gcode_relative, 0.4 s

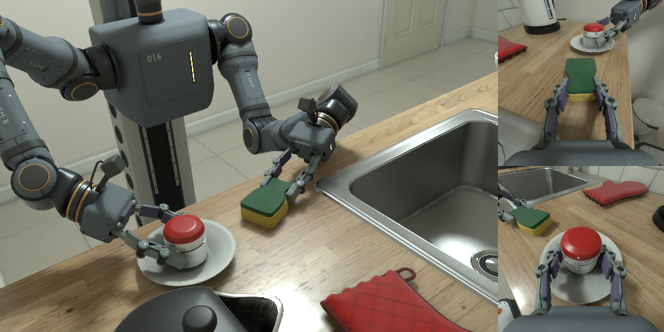R 645 -253 34, 65 65 -40, 71 -70 0, 61. L 618 -42 26, 32 -90 -31, -94 -33 0, 42. Camera 1143 -446 484, -71 46 -53, 57 82 -6

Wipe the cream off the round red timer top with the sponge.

T1 G91 G1 X0.0 Y0.0 Z0.0 A0.0 B0.0 C0.0 S87.8
T2 G91 G1 X0.0 Y0.1 Z0.3 A0.0 B0.0 C0.0 S83.0
